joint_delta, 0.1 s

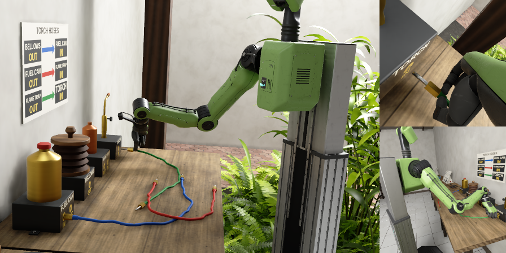R joints 18 32 85 -110 98, 454 -462 23, 5 10 -99, -34 -94 -11, 1, tips 18 34 107, 19 54 109, 6 45 62, -10 43 55. Torso joints 729. Base. Camera 1050 1399 558, -40 -89 -21, -91 40 6

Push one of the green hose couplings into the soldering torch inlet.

R506501496500496499t501516491i502486490m500500500r500500500
